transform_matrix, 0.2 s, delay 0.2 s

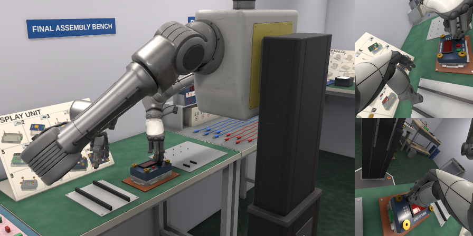R 399 -6 887, -3 3 -100, -70 71 4, 0, tips 18 45 134, 26 58 136, 6 53 134, -11 43 70. L 506 180 910, 0 0 -100, -64 77 0, 84, tips 11 -1 133, 26 -101 135, 7 -101 135, -11 -43 71. Base. Camera -497 898 1418, 64 -72 -28, -75 -66 0
right matrix: -0.710 -0.704 -0.028 0.399 -0.705 0.709 0.032 -0.006 -0.003 0.043 -0.999 0.887; gripper: 0.000; thumb: 0.018 0.045 0.134; index: 0.026 0.058 0.136; middle: 0.006 0.053 0.134; ring: -0.011 0.043 0.070
left matrix: -0.767 -0.641 0.002 0.506 -0.641 0.767 0.000 0.180 -0.002 -0.002 -1.000 0.910; gripper: 0.084; thumb: 0.011 -0.001 0.133; index: 0.026 -0.101 0.135; middle: 0.007 -0.101 0.135; ring: -0.011 -0.043 0.071
base: 0.000 0.000 0.000

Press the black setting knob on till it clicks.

right matrix: -0.709 -0.704 -0.029 0.398 -0.705 0.709 0.031 -0.007 -0.002 0.042 -0.999 0.872; thumb: 0.020 0.062 0.128; index: 0.023 0.047 0.132; middle: 0.006 0.048 0.132; ring: -0.011 0.044 0.065
left matrix: -0.767 -0.641 0.002 0.506 -0.641 0.767 0.000 0.180 -0.001 -0.001 -1.000 0.910; ring: -0.011 -0.043 0.072
